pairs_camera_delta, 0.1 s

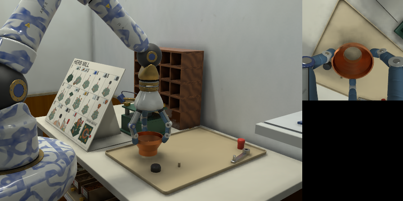R -9 113 941, -2 97 23, 74 -14 66, 86, tips 0 -51 146, 44 26 147, -44 25 146. Base. Camera 1219, 1 -97 -23

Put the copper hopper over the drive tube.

position x=-1 y=-45 z=+6 grip=-14 thumb thumb_x=+0 thumb_y=+15 thumb_z=-2 index index_x=-22 index_y=-14 index_z=-5 middle middle_x=+22 middle_y=-12 middle_z=-4 | base forward=+0 left=+0 turn_left=+0.0
